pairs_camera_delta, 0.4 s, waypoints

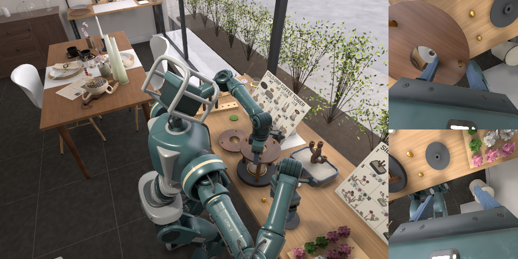R 312 277 926, 7 75 66, 27 62 -74, 97. L 287 122 1158, 7 75 65, -36 63 -69, 65. Base. Camera 1053, -7 -75 -66

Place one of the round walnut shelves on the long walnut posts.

R: position x=+0 y=+0 z=+0 | L: position x=+0 y=-1 z=+1 grip=+11 | base forward=+0 left=+0 turn_left=+0.0
